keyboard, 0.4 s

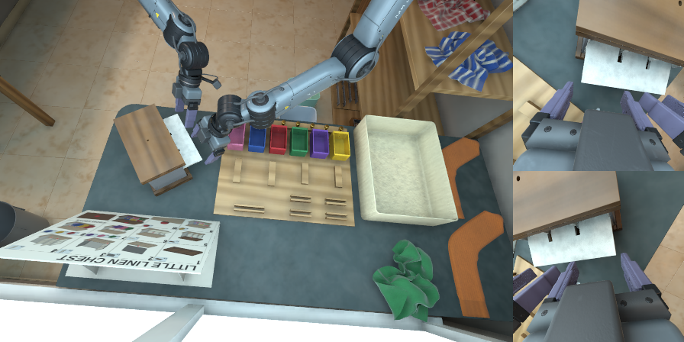R -199 710 488, -26 88 -38, -50 22 84, 80. L -127 711 369, -46 89 -5, -49 -20 85, 90. Base. Camera 796, 6 92 38, 100 -7 0

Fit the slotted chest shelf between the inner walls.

R> d4 w3 x1 L> d5 w2 x9
